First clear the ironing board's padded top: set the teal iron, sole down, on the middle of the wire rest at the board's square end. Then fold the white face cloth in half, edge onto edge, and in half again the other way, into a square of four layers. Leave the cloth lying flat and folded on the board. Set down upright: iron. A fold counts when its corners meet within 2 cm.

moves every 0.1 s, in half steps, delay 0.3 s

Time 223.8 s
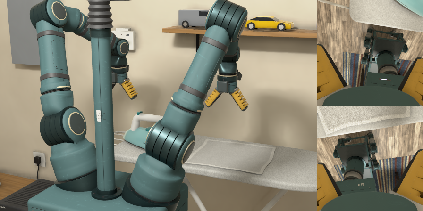C515 R561610636500600500590500457087e548529559 L463611682500600500591500458087e414529621

hold
L504500501500496500500
L509502505500490500500
L520506511500476500500
L531510515500462500500
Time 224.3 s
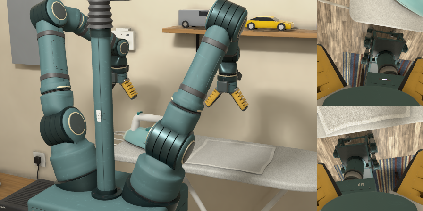C515 R561610636500600500590500457087e548529559 L463611682500600500591500458087e414529621

L542512519500450500500
L547512521500444500500
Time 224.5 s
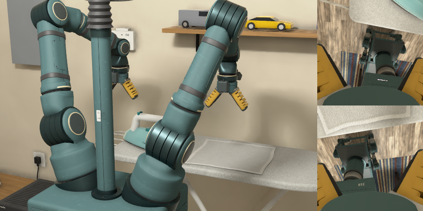C515 R561610636500600500590500457087e548529559 L464611682500600500593500463087e415529621

L549514522500442500500
L548514524500440500500
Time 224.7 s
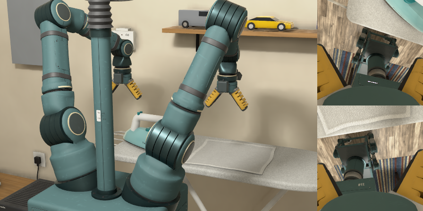C515 R561610636500600500590500457087e548529559 L468612684500600500597500478087e417530624

L549514525500438500500
L551514524500438500500
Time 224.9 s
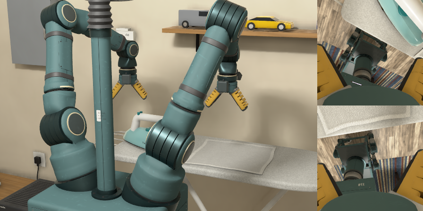C515 R561610636500600500591500457087e548529559 L473613686500600500600500498087e421531627

L552514522500438500500
L551514524503438500500
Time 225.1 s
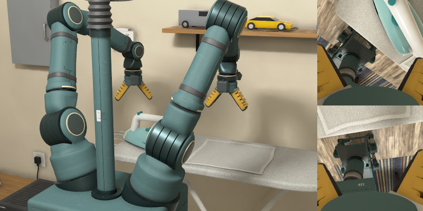C515 R561610636500600500591500457087e548529559 L478615689500600500598500520087e426532630

L546512523503444500500
L543512520500448500500
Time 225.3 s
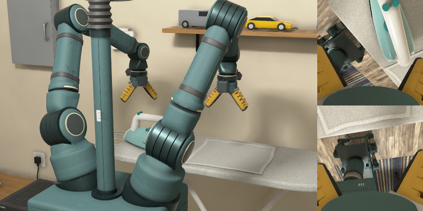C515 R561610636500600500590500457087e548529559 L484616692500600499591500541087e430534633

L533510517500458500500
L522508511501472498500
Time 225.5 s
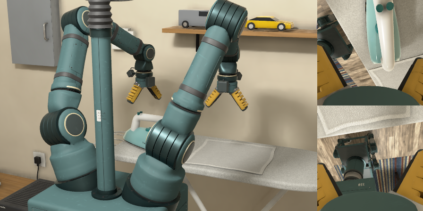C515 R561610636500600500590500457087e548529559 L489618694500600500580500560087e436536635

L511504506501484498500
hold
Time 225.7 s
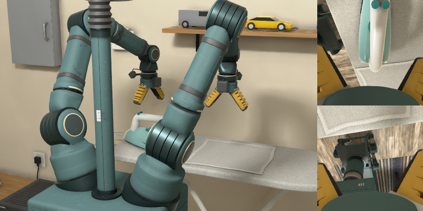C515 R561610636500600500591500457087e548529559 L493619696500600499568501573087e441538637

hold
hold
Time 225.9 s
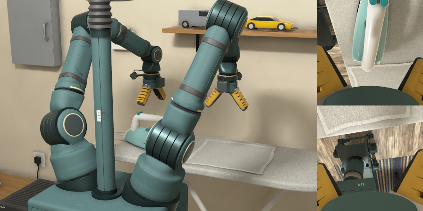C515 R561610636500600500591500457087e548529559 L495620697500600500561500579087e443539638

L499510502
L495522506
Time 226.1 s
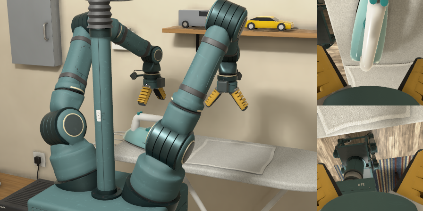C515 R561610636500600500590500457087e548529559 L495620697500600500560500580087e444539638

L491544511
L490560512
L491564508500498500500
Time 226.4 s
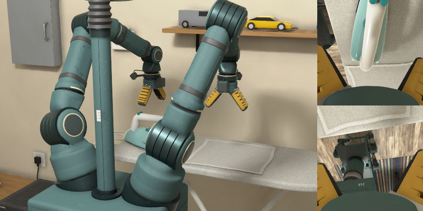C515 R561610636500600500590500457087e548529559 L495620697500600500560500580087e444539638

L493558505
L497546503
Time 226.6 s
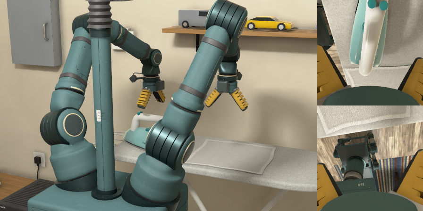C515 R561610636500600500590500457087e548529559 L494624698500600500560500580087e444540640

L499534502
L500518500
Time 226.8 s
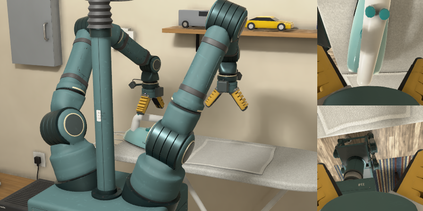C515 R561610636500600500591500457087e548529559 L493631699500600500560500580087e445542642

hold
hold
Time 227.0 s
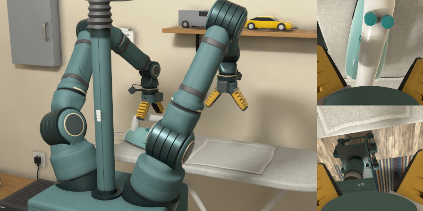C515 R561610636500600500591500457087e548529559 L493636700500600500560500580087e447544644

hold
L500500500500500500460
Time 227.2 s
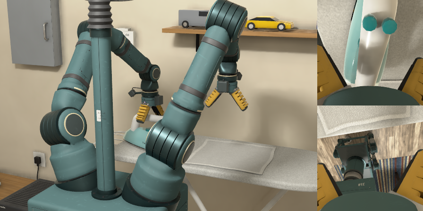C515 R561610636500600500591500457087e548529559 L493639700500600500560500580087e447545644

L500500500500500500460
L500500500500500500460
hold
L500500500500500500460
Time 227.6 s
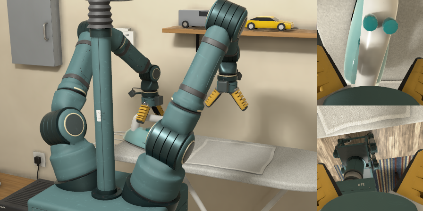C515 R561610636500600500590500457087e548529559 L493639700500600500560500580087e447545644

L500500500500500500460
L500500500500500500460
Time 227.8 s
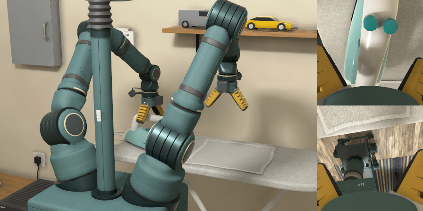C515 R561610636500600500590500457087e548529559 L493639700500600500560500580086e447545644

L500500500500500500467
hold
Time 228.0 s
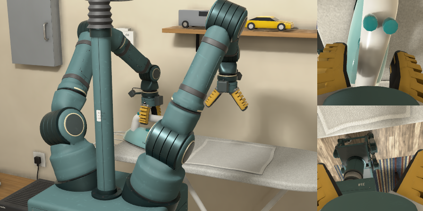C515 R561610636500600500591500457087e548529559 L493639700500600500560500580049e447545644

hold
L500496500
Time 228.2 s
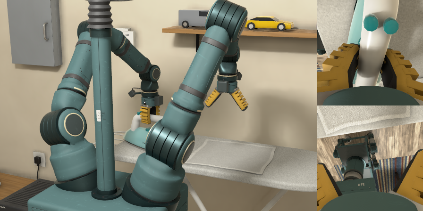C515 R561610636500600500591500457087e548529559 L493639699500600500560500580025e447545644

L502486501
L499472502500502500500
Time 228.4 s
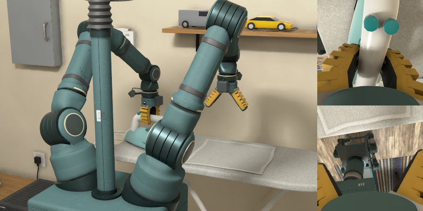C515 R561610636500600500591500457087e548529559 L493639700500600500560500580025e447545644

L491450508500510500500
L480436515500518500500
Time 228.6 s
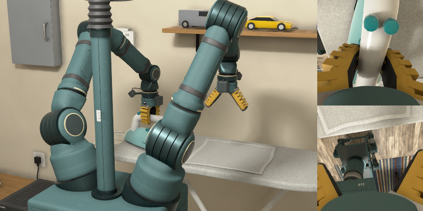C515 R561610636500600500591500457087e548529559 L493639700500600500560500580025e447545644

L468440523500528500500
L461464528500534500500
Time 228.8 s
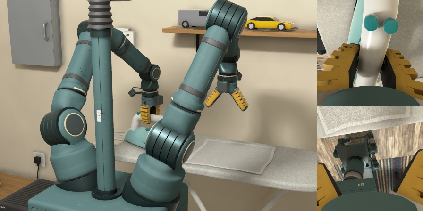C515 R561611636500600500591500457087e548529559 L493638700500600500560500580025e447544644

L459484531502536501500
L459492531502534501500
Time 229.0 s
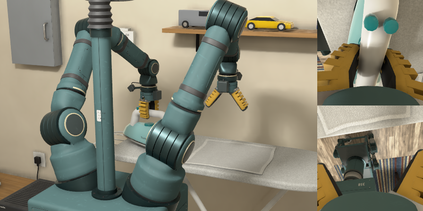C515 R561610636500600500591500457087e548529559 L491632701500600500565500576025e444543643

L462492531500534500500
L460492529500536500500
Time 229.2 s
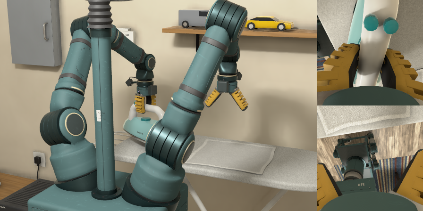C515 R561610636500600500590500457087e548529559 L487628704500600499574500567025e441542643

L460494529500536500500
L459492531501536498500
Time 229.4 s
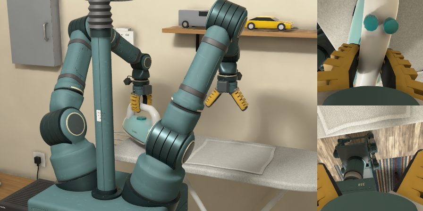C515 R561611636500600500590500457087e548529559 L483628707500600500582500557025e439543645

L460492529501534498500
L460492529500534500500
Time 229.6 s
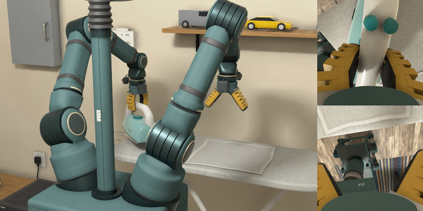C515 R561611636500600500591500457087e548529559 L478628711500600500589500546025e436544646

L459490531500536500500
L457492530502536501500
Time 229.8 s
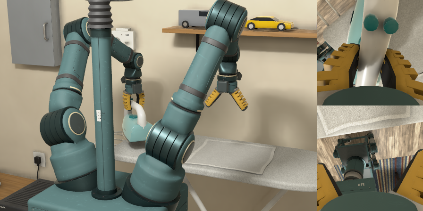C515 R561611636500600500591500457087e548529559 L474628714500600500594500533025e434545648

L457492530502536501500
L461492528500534500500
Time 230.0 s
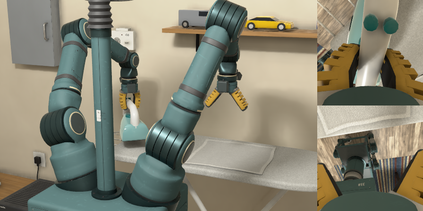C515 R561610636500600500591500457087e548529559 L470628717500600500598500521025e432547649

L463492529500534500500
L460492529501536498500
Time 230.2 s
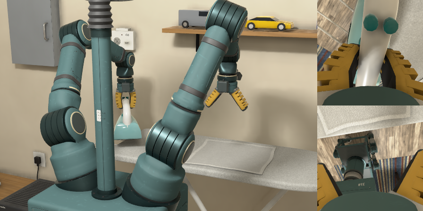C515 R561611636500600500590500457087e548529559 L465628720500600500600500508025e429548650

L457494530500536500500e473520517
L459500528500534500500
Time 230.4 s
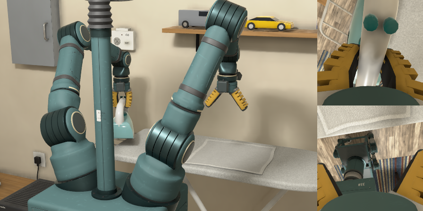C515 R561611636500600500591500457087e548529559 L461628723500600500600500494025e427550652

L466516526502530501500
L475530521503524500500
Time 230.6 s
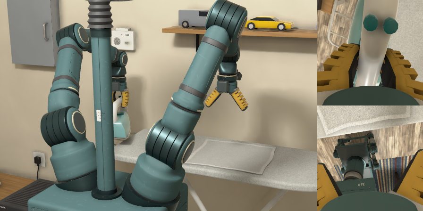C515 R561611636500600500591500457087e548529559 L457628727500600500598500481025e425551653

L485532511500514500500
L493524502
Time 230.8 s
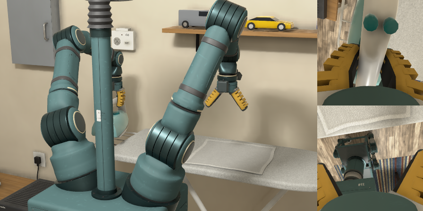C515 R561610636500600500590500457087e548529559 L453629730500600500595500468025e422554655

L498508499
hold
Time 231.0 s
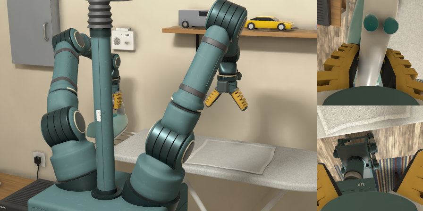C515 R561611636500600500591500457087e548529559 L450633732500600501591500459025e421556657

hold
hold
